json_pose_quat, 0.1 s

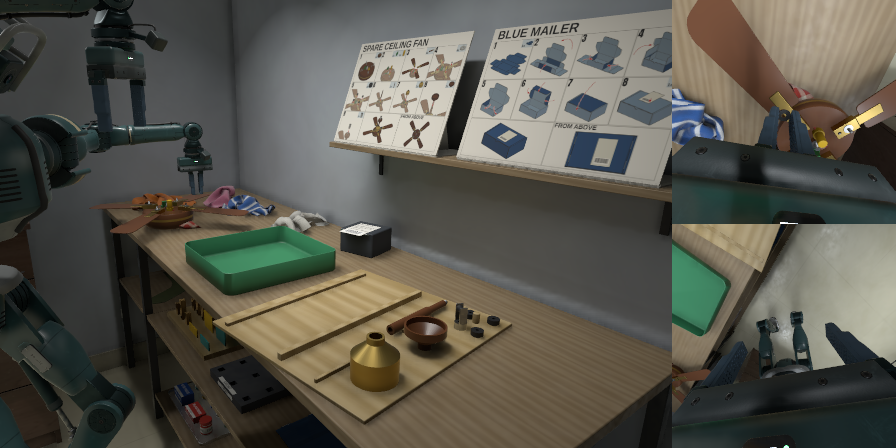R 404 -99 424, 0 0 -100, 0 -100 0, 110. L 227 698 136, 1 0 -100, -83 -56 -1, 16. Base. Camera 843 -932 477, -7 96 -26, 100 8 1
{"right": {"position": [0.404, -0.099, 0.424], "rotation": [0.001, -1.000, 0.001, 0.000], "gripper": 0.110}, "left": {"position": [0.227, 0.698, 0.136], "rotation": [0.002, -0.882, 0.471, -0.006], "gripper": 0.016}, "base": [0.000, 0.000, 0.000]}

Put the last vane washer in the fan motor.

{"right": {"position": [0.405, -0.100, 0.423]}, "left": {"position": [0.176, 0.733, 0.138], "rotation": [0.004, -0.816, 0.578, -0.001], "gripper": 0.000}}
